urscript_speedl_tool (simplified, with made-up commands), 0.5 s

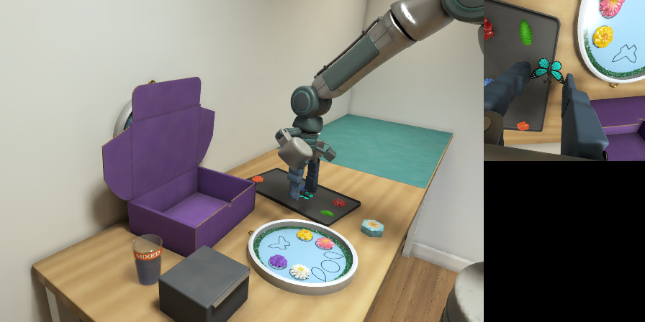R 163 403 792, -5 100 -4, -76 -7 -64, 56. Base. Camera 1292, 2 37 93, 100 -5 0

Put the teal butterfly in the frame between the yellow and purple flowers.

speedl(in_tool([0.100, 0.234, 0.047, 0.01, 0.01, -0.28]), a=5)
rq_move(107)
set_base([0.000, 0.000, 0.000])
